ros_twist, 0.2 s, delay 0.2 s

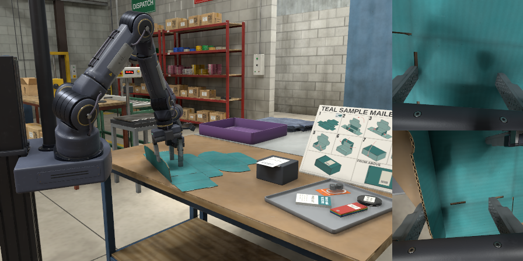R 409 -50 80, 12 0 -99, 99 1 12, 85. L 482 93 15, 0 0 -100, 2 -100 0, 109. Base. Camera 21 -1326 443, 36 91 -19, 93 -37 -2

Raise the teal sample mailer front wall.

right_twist: {linear: {x: 0.068, y: 0.003, z: -0.065}, angular: {x: -0.02, y: 0.03, z: -0.02}}
right_gripper: {position: 0.045}
left_twist: {linear: {x: 0.000, y: 0.000, z: 0.000}, angular: {x: 0.00, y: 0.00, z: 0.00}}
left_gripper: {position: 0.109}
cmd_vel: {linear: {x: 0.000, y: 0.000}, angular: {z: 0.00}}
